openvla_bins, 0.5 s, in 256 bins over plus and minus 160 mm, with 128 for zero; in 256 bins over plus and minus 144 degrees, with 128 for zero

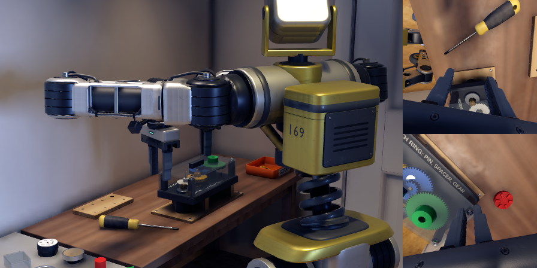R 12 49 1808, 0 97 23, -42 -21 88, 13. L -103 97 1558, 0 97 23, -58 -19 79, 50. Base. Camera 600, 0 -97 -24

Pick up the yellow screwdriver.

128 128 128 128 128 128 30 105 143 121 128 77 116 115 128 128 128
